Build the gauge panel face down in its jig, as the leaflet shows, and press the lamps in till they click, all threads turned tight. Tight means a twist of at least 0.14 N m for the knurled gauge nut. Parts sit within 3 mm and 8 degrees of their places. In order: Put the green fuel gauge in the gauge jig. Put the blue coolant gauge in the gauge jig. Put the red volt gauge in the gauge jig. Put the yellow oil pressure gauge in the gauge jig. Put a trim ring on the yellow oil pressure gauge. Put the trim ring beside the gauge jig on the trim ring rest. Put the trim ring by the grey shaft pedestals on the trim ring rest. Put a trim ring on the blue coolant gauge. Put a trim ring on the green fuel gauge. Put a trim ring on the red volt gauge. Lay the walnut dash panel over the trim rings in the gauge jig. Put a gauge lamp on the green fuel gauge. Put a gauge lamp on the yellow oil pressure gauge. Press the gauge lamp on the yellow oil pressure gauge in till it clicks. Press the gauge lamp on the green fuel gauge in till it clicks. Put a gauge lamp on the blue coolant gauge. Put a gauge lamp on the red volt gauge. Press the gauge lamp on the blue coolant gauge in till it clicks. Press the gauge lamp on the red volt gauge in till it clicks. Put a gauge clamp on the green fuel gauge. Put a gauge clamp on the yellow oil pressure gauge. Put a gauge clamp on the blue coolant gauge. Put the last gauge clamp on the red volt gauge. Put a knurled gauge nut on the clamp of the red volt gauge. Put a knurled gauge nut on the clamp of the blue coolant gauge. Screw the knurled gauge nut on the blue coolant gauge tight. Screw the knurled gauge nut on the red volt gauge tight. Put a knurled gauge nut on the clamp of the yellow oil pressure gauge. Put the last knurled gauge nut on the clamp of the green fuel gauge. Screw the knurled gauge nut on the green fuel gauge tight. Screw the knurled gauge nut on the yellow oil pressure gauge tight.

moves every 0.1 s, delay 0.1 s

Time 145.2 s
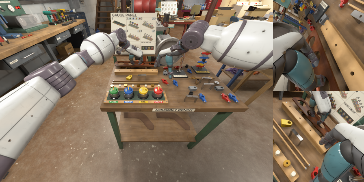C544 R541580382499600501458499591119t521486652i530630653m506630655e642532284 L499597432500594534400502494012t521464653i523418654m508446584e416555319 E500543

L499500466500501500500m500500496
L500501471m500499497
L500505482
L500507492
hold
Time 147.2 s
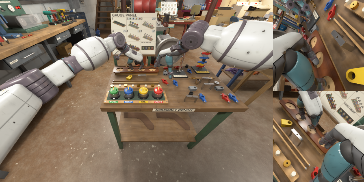C544 R541580383499600501458499591119t521486652i530630653m506630655e642532285 L499598418500594534400501495025t521473653i522410655m508446591e405558315 E500543

Ri500497501 L499455500t500495500i500506500e499475504
R495500504500502500500t500503501i500494501m500496500 L492452495499497500500t500495500i500504500
R487500511500504500500t500507502i500491501m500493500 L482457488497493499500t500500499i500502500
R476500519500506500500t500510501i500490500m500490500 L470470481494488498500t501493498i502509498m500500498
R467500526500509499500t500511501i500496500m500490500e468496530 L460484476493485497500t500499500i500500499m500500501e458493481
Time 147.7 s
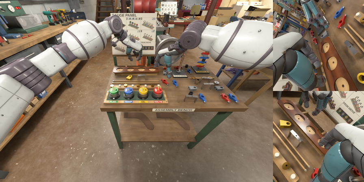C544 R539580385499600501460499592115t521489653i530623655m506626655e640532287 L495578416499595532400502491013t521466653i523419655m508446593e401548315 E500543

R462500531500511499500t500503500i500496500m500495500e461494535 L456495472492483496500i500498500m500500501e453497476
R461499533500511499500t500503500i500498500m500496500e457495535 L455499472492483496500i499496501e454499473
R461499533501511500500t500501500m499500500e455496533 L456500472492483497500e457500472
R461499534501512500500t500505501i500497501m500499500e453496531 L456499472492483497500e460499471
R461500534501512499500t500500499i501500500m500499500e450497530 L455500471491483497500e461499469
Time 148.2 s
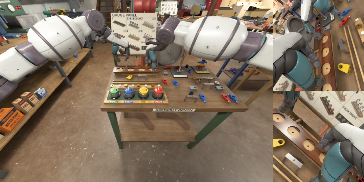C544 R521580400499600500477500597097t522499654i530616655m506617655e620530304 L473573401496598519408504461012t521465653i523420655m508446593e378546303 E500543

R460499534501511499500t500499500e448497527 L455500471491483497500e463497468
R463504530501510499500t500502500i500498500m500498500e451499523 L457501472492484497500e466497468
R469510525501509500500t500499500i500501500m500500499e458502518 L459499474493485497500e469497468
R479518518501507500500t500503500i499499500m500499500 L467500479494487497500e475499473
R488524512502504500500t500499499i500502499m500501500 L477500485495491498500e483497481
